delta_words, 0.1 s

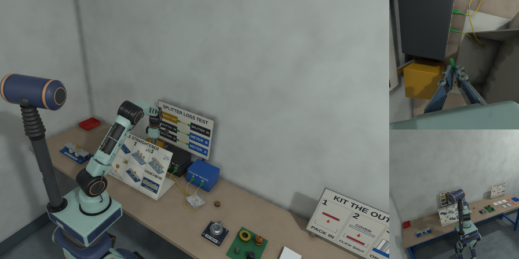R -187 1017 1346, -3 100 -3, -10 -3 -99, 9. Base. Camera 1977, 4 53 85, 100 -8 0

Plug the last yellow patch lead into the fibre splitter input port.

R right 8 down 6 near 6 ccw 17 tipleft 1 close 9 B500500500
